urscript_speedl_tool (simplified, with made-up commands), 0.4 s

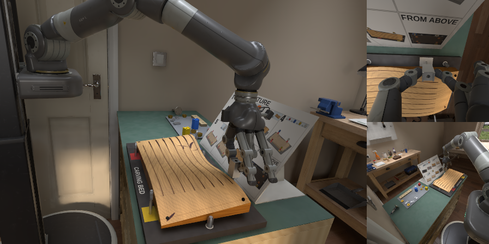R 182 294 567, 2 100 -8, 32 -8 -94, 25, tips 0 -25 175, 30 112 167, 0 24 178, -30 112 167. Base. Camera 407, 3 32 95, 100 -9 0

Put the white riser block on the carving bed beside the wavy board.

speedl(in_tool([-0.001, -0.005, 0.074, 0.00, 0.00, 0.00]), a=5)
rq_move(237)
set_thumb([0.000, 0.000, 0.000])
set_index([0.000, 0.000, 0.000])
set_middle([0.000, 0.000, 0.000])
set_ring([0.000, 0.000, 0.000])
set_base([0.000, 0.000, 0.000])
